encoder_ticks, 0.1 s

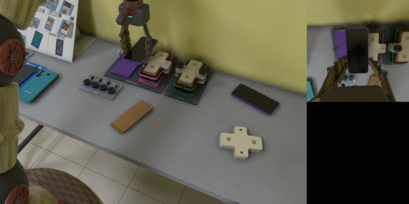R joints -16 31 24 72 -1 53 8, 686 192 114, -1 -1 -100, 15 -99 1, 73. Torso joints 195. Base. Camera 23 -338 744, 56 39 -73, 56 -83 -2
1861,2404,2320,2865,2042,2653,2137,73,195,0,0,2048

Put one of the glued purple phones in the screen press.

1822,2426,2314,2843,2048,2654,2181,68,195,0,0,2048
